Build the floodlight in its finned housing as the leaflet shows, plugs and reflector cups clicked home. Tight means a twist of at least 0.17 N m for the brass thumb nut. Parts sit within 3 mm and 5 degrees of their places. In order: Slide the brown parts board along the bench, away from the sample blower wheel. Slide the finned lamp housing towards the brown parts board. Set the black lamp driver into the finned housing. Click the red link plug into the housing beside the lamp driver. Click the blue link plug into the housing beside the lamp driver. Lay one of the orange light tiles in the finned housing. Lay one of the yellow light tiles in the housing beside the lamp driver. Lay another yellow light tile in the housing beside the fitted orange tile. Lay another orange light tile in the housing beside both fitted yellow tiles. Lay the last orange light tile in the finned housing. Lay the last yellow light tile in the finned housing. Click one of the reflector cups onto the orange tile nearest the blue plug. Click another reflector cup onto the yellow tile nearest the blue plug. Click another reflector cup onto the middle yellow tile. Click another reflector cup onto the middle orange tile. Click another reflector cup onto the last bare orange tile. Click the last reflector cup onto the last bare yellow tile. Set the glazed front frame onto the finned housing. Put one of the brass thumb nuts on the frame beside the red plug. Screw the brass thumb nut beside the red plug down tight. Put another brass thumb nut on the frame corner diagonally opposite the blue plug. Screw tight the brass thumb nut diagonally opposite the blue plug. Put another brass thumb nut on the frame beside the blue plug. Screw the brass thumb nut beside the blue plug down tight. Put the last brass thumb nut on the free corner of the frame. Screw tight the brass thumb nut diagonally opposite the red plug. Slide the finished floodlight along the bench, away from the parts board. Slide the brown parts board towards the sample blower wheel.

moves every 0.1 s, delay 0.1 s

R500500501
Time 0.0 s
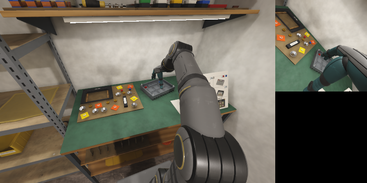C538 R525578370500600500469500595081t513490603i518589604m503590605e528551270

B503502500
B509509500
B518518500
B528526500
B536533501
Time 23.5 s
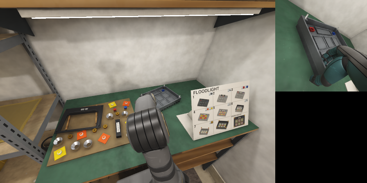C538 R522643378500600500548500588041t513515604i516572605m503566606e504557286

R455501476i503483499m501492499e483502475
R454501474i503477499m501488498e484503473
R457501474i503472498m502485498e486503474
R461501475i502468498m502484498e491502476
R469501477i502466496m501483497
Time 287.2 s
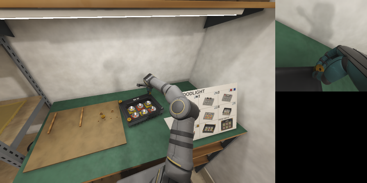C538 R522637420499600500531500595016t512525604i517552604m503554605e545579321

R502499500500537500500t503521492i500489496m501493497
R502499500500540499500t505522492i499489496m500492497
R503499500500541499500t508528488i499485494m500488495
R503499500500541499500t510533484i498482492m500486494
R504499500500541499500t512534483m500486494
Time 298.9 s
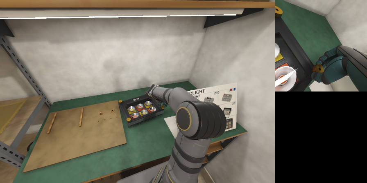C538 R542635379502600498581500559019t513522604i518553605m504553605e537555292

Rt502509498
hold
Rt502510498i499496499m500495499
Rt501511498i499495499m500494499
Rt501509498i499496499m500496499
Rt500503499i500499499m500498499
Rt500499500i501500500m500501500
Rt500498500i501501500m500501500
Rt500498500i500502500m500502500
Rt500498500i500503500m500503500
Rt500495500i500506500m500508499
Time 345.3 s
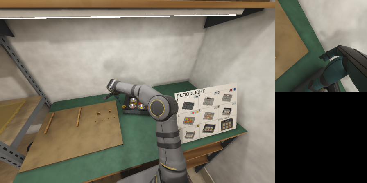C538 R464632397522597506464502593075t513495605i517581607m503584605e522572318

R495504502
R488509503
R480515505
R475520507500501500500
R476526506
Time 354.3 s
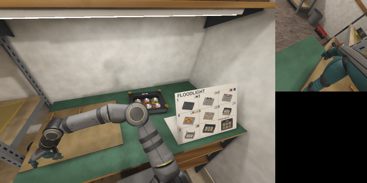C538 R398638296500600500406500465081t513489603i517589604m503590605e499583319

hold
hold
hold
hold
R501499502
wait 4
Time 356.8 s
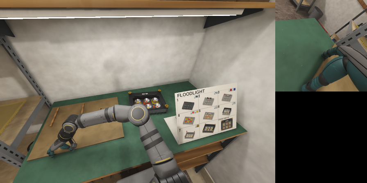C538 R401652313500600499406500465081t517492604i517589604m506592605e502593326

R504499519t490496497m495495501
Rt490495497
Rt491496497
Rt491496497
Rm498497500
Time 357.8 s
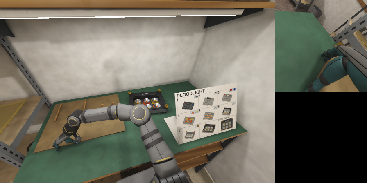C538 R402652320500600500406500465081t510488602i517589604m501587606e503595327

Rt497499499m501502500
Rt498499499m502502500
Rt499500500
Rt499500500m501502500
R501499498t502509502i500496501m501497499
R500498493t503506502i500495501m500496499
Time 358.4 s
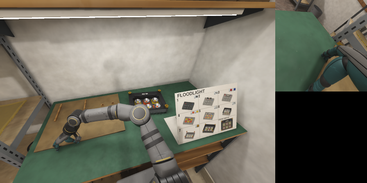C538 R402652320500600500406500465081t509488602i517589604m503589606e503595327

R499494489t503506502i500495501m500496500
R499483490t502505501i500496500m500499500
R499469493t501518502i500489502m500494501
R500450497500502500500t501502500i500498500m500496500
R501435499500505500500t501513501i500491501m500494500e503475489
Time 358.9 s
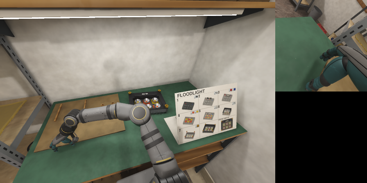C538 R401647317500600500406500465064t512503606i517578606m503582605e503592325

R501423500500509500500t500493499i500504499m500500499e504470485
R504417500500513500500t500494499i500503499m500501500e506466482
R512416497500515500500m500501500e513462479
R525421494500516500500
R542437491500515500500
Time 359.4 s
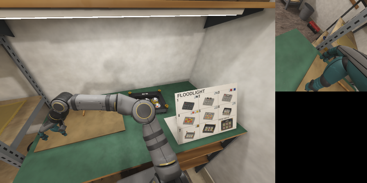C538 R403617317500600500402500479069t513498605i517580605m504581605e505580320

R552457489500513500500
R548482489500509500500
R536499492500506499500
R521505495
hold
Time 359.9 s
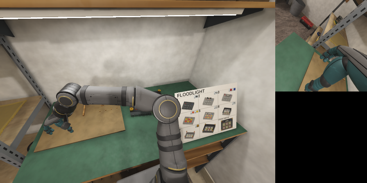C538 R419604313499600501400499493070t513498605i517580605m504581605e522567313

hold
hold
hold
hold
hold
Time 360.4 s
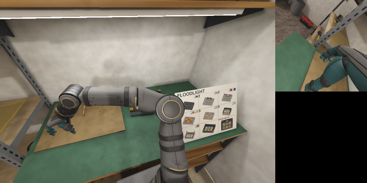C538 R420605312500600500400500494070t513498605i517580605m504581605e524566312

hold
hold
hold
hold
hold
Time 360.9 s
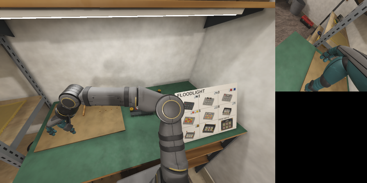C538 R420605312500600500400500494070t513498605i517580605m504581605e524566312

done
